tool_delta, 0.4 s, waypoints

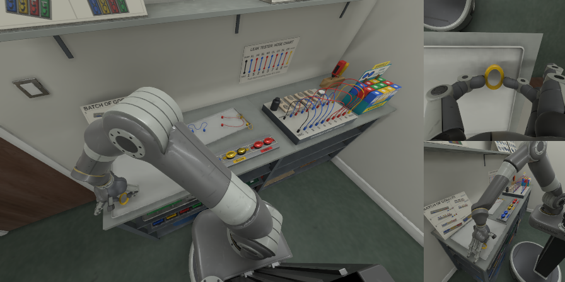R -418 729 236, -6 100 -2, -93 -7 -35, 34, tips 0 -30 158, 30 109 170, 0 27 160, -30 105 172. Base. Camera 1592, 0 78 62, 100 0 0

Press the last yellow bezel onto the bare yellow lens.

R499493489500500502485t500504498i500495503m500493497r500495503 B500500500
